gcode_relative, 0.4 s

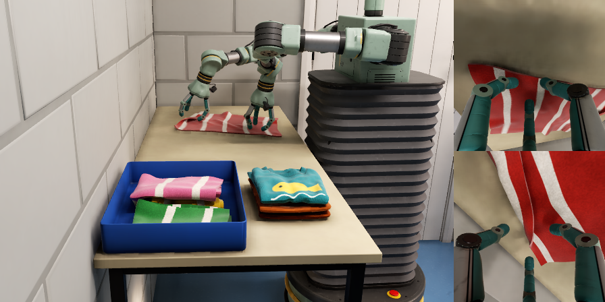R 657 -290 49, 38 -13 -92, -23 95 -23, 76, tips 0 -46 147, 40 23 147, -40 23 146. L 400 -118 40, 16 -19 -97, 86 51 4, 42, tips 0 29 147, 25 -15 146, -25 -15 146. Base. Camera 652 1603 506, -8 -95 -31, -100 8 1

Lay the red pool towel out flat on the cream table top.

T1 G91 G1 X2.3 Y0.5 Z-4.5 A0.0 B-0.2 C-0.2 S76.1
T2 G91 G1 X0.0 Y-1.7 Z-3.5 A0.0 B0.0 C0.0 S42.6
